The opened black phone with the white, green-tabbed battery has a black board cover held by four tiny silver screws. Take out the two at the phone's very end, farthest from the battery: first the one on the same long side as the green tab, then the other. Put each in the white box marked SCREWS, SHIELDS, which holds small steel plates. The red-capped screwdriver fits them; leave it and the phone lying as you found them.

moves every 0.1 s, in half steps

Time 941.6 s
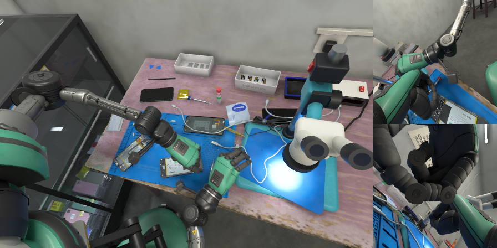C557 R519649311567544559512414550000t513540623i521548625m504550625r488551622l472553609e486634186 L479656304500600499414500551000t517459606i519447608m506456568r490459561l478460555e382594346

R490502541503464493500i501503500 L503508500500468500500
R489504540503466493500i501503500 L503508500500466500500
R485504535504468495500 L503506500500466500500
R485506530502470496500i500503500 L503508500500468500500
R485508528502472496500i500503500 L503510500500468500500
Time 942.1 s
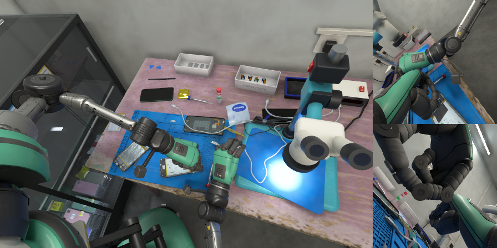C557 R515650322549539578492413549000t513540623i521548625m504550625r488551622l472553609e495627191 L480659304500600500402500522000t517459606i519447608m506456568r490459561l478460555e381596345

R486510525502476496500 L504514502500468500500
R488510521502480496500 L501522502500474500500
R490510517502482499500 L500528500502478499500
R494506509500488500500 L499530498502482499500
L499526498500486500500
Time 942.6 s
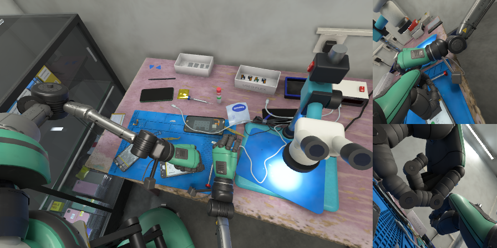C557 R512653327537537585482413545000t513540623i521548625m504550625r488551622l472553609e500622197 L480666304500600500400500500000t517459606i519447608m506456568r490459561l478460555e381602343

L500514500500492500500
L500504500
Ri500502500
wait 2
L501502502507496503500t500499499i500501499
Ri501503500 L503506500513494505500t500501500i500499500m500500502r500500502l500500501
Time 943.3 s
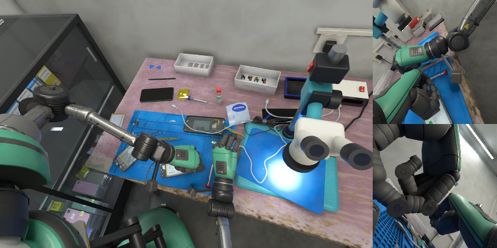C557 R512653327537537585483413546000t513540623i521548625m504550625r488551622l472553609e500622197 L480667304499600502400499496000t517459606i519447607m506456568r490459561l478460555e382605342

Ri501503500 L503508500516492506500t500503500i499496500m500499504r499500503l501501503
Ri500503500 L502510503519492506500t500503501r499499503
Ri500503500 L501510502516494506500m500500502r500500502l501501503
L502510499511496505500t500501500m500500502r500500502l500500502
L502512499
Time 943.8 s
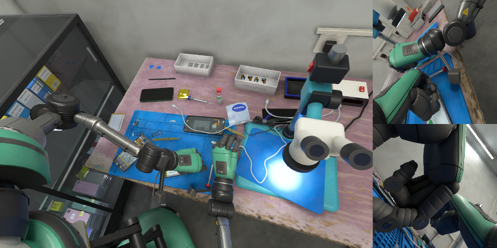C557 R512653327537537585483413546000t513540623i521548625m504550625r488551622l472553609e500622197 L481670305494599515401495490000t517462607i519443608m507456572r490459565l479461559e386612339

L500510500m500500502r500501501e504500499
L500506500e502496503
hold
hold
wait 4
L497500500
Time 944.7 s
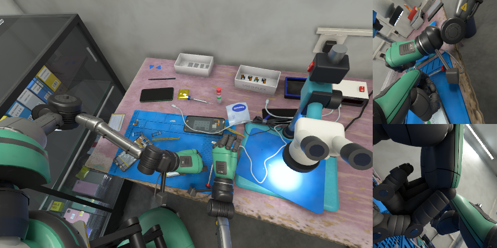C557 R512653327537537585483413546000t513540623i521549625m504550625r488551622l472553609e500622197 L481672305493598516401494490000t517462606i518443608m507456574r490460566l479461560e387612339

hold
L497500500
hold
Ri500502500 L498502501
hold
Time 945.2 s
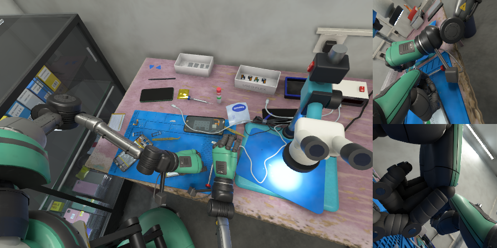C557 R512653327537537585483413546000t513540623i521548625m504550625r488551622l472553609e500622197 L480672305493598516401494490000t517462606i518443608m507456574r490460566l479461560e386611339

hold
L500500500
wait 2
L500500500
Ri501503500
Ri501503500 L499502498
hold
Ri500503500 L500500500
Ri500503500 Li500500501
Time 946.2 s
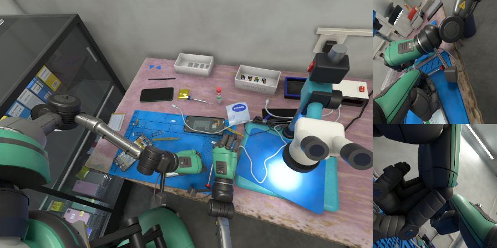C557 R512653327537537585483413546000t513540623i521548625m504550625r488551622l472553609e500622197 L480673305493598516401494490000t517462606i519443607m507456574r490460566l479461560e386612339

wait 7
Ri500502500
hold
hold
Lt500496500i500504500
Ri501503500
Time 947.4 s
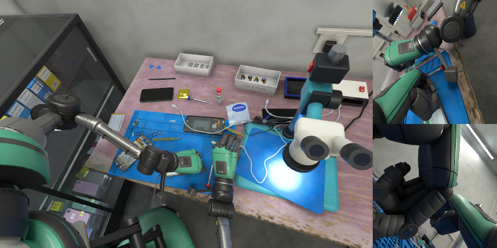C557 R512653327537537585483413546000t513540623i521548625m504550625r488551622l472553609e500622197 L480672305493598516401494490000t517460606i519445608m507456574r490460566l479461560e386612339

Ri501503500 Lt500496500i500504500
Lt500501500i500500499
Ri500503500 Li500500499m500500499r500500499l500500499
Ri500503500 Li500501499m500500498
Lt501500500r500500499
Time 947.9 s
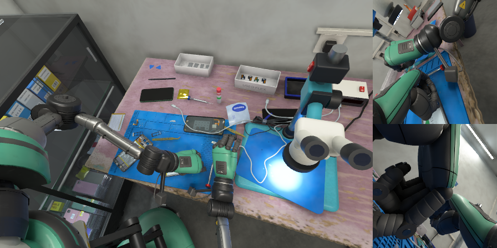C557 R512653327537537585483413546000t513540623i521548625m504550625r488551622l472553609e500622197 L480673305493598516401494490000t517460606i519446608m507456573r490460565l478461559e386612339

hold
Li500501500l501500499
Lr500500499
Ri500502500
Lt500499500
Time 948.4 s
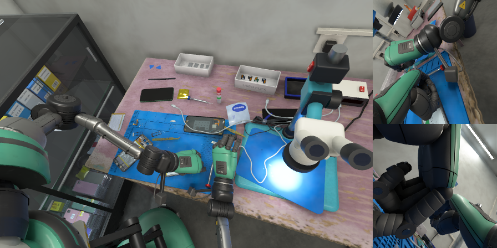C557 R512653327537537585483413546000t513540623i521548625m504550625r488551622l472553609e500622197 L480673305493598516401494490000t518461606i519447608m507456573r490460564l479461558e386612339

hold
hold
Ri501503500
Ri501503500 L500498500
Ri500503500
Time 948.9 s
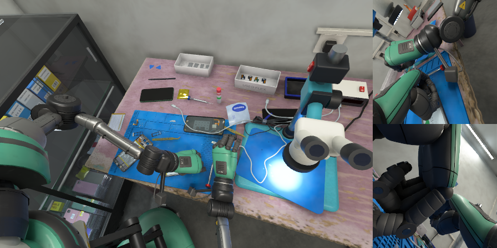C557 R512653327537537585483413546000t513540623i521548625m504550625r488551622l472553609e500622197 L480672305493598516401494490000t518460606i519447608m507456573r490460564l479461558e386612339

Ri500503500 L500498500
hold
L500496500
hold
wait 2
L499498498
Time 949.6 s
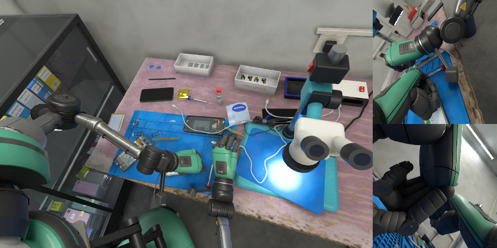C557 R512653327537537585483413546000t513540623i521548625m504550625r488551622l472553609e500622197 L480672305493598516401494490000t518460606i519447608m507456573r490460564l479461558e386611339

hold
hold
Ri500502500 L500500500
hold
hold
hold
Ri501503500
Ri501503500
hold
Ri500503500
Ri500503500
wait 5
Ri500502500
hold
hold
hold
Ri501503500
Ri501503500
Ri500503500
Ri500503500
hold
L500498500
L500488500
L498478501
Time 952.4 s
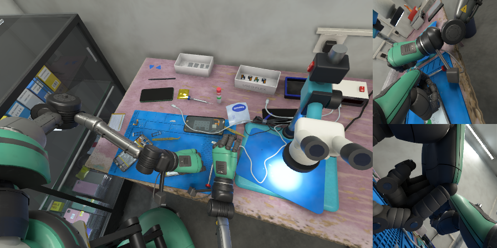C557 R512653327537537585483413546000t513540623i521548625m504550625r488551622l472553609e500622197 L480670305493598516401494490000t518460606i519447608m507456573r490460564l479461558e386611339

L498474501
L498474501
L501474502
L500474500
L500484500
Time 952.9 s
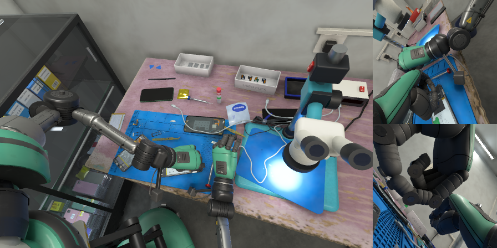C557 R512653327537537585483413546000t513540623i521548625m504550625r488551622l472553609e500622197 L480663306493598516401494490000t518460606i519447608m507456573r490460564l479461558e386609341

hold
hold
hold
hold
Ri500502500
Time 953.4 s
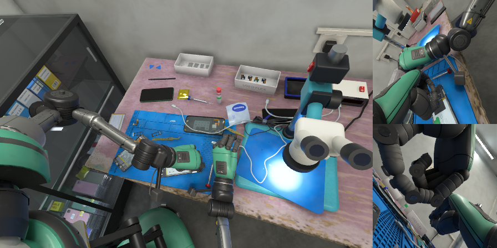C557 R512653327537537585483413546000t513540623i521549625m504550625r488551622l472553609e500622197 L480663306493598516401494490000t518460606i519447608m507456573r490460564l479461558e387609341

hold
Lt500499499i500501499
Lt500497498i500503498m500500497r500499498l500499498
Lr500500497l500500497
Lt500499499i500502499m500500497r500500497l500500498
Ri501503500 Lt500499500m500500497r500499498l500499498
Ri501503500 Ll500499499
hold
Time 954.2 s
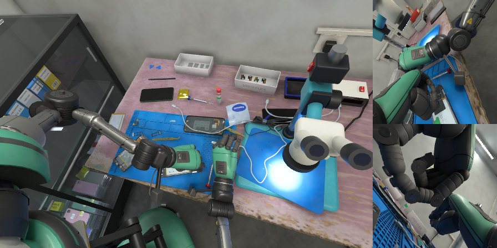C557 R512653327537537585483413546000t513540623i521548625m504550625r488551622l472553609e500622197 L480663306493598516401494490000t517460606i519448607m507456568r490459560l478459555e387609341

Ri500503500
Ri500503500 Lm500500501
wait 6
Ri500502500
hold
hold
L503510498498502494500i500501500l500500501
Ri501503500 L507522495495506489500t500501500i500499500m499500502r500500502l501501502
Ri501503500 L507526493494508487500t500502500i500497500m499499503r500502503l500501504
L507526493495510489500t500502500i499497500m500499503r500502504l500501504
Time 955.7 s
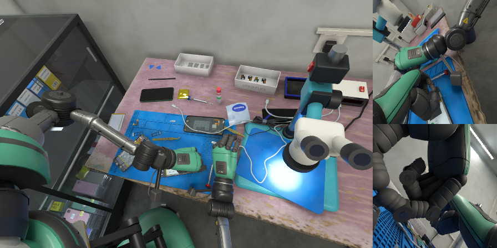C557 R512653327537537585483413546000t513540623i521548625m504550625r488551622l472553609e500622197 L482668304501599513400502494000t517461606i519445607m506455571r490460563l479461558e384609340

Ri500503500 L510522493496508491500m500500502r500501503
Ri500503500 L511518492497504492500m500500502
L513512494r500499501
L509510496m500500502
L506508498
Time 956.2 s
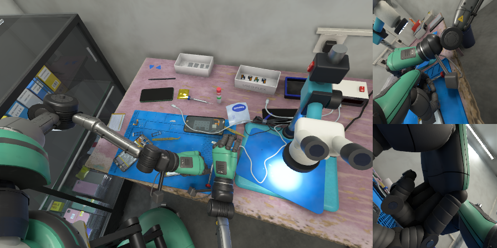C557 R512653327537537585483413546000t513540623i521548625m504550625r488551622l472553609e500622197 L485672303505599511400506497000t517462606i519444608m506456573r490460566l478461559e384611339

L504506499m500501501
L503506500
Ri500502500 L501508502
hold
hold
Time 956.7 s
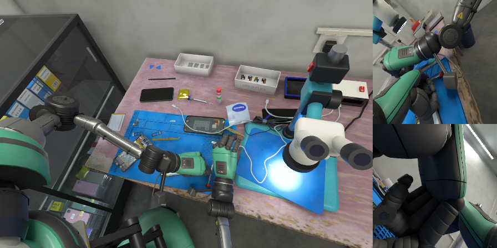C557 R512653327537537585483413546000t513540623i521548625m504550625r488551622l472553609e500622197 L485674303505599511400506497000t517462606i519444608m506457574r490460566l478461559e385612338

Lt500501501
hold
Ri501503500
Ri501503500
Ri500503500
Ri500503500
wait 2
L500500500500498500500
L500500500498492501500
L500502500498488501500
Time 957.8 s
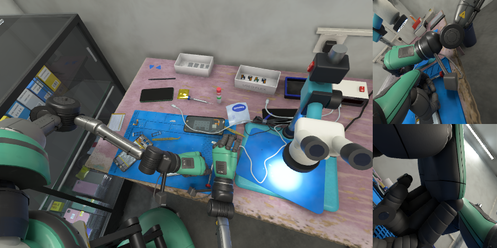C557 R512653327537537585483413546000t513540623i521548625m504550625r488551622l472553609e500622197 L485674303504599511400505493000t517462607i519444608m506457574r490460566l478461559e385613338

L502500499498488501500
L502500499500488503500
L500500500500488503500
L500500500500492500500
L501500502
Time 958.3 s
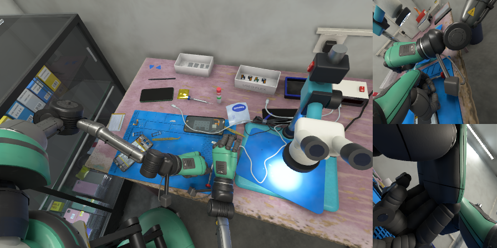C557 R512653327537537585483413546000t513540623i521548625m504550625r488551622l472553609e500622197 L485674303502599510401504484000t517463607i519444608m506457574r490460566l478461559e386615336

Ri500502500 L500500503
L499500506
Lt500499499
L501500504
L501500504
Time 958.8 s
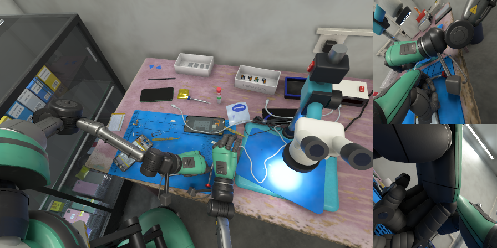C557 R512653327537537585483413546000t513540623i521548625m504550625r488551622l472553609e500622197 L485674304502599511401504484000t518462606i519444608m506457574r490460566l478461559e386615336

Ri501503500 L499500506
Ri501503500
L500500503t500501501
Ri500503500 L500500503
Ri500503500 L500500503
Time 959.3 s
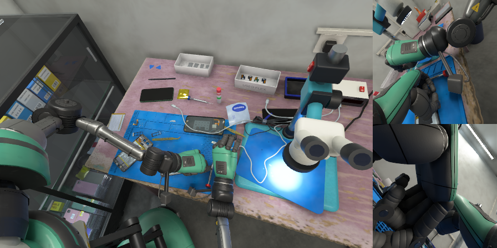C557 R512653327537537585483413546000t513540623i521548625m504550625r488551622l472553609e500622197 L485674305502599511401504484000t518462606i519444608m506457574r490460566l478461559e385614337

hold
hold
hold
hold
Lt499501500
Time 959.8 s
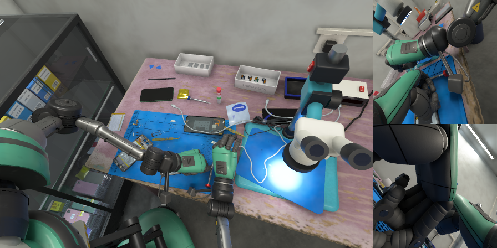C557 R512653327537537585483413546000t513540623i521548625m504550625r488551622l472553609e500622197 L485674305502599511401504484000t518462606i519444608m506457574r490460566l478461559e385614337

hold
hold
Ri500502500
Lt500500501
Li500499501
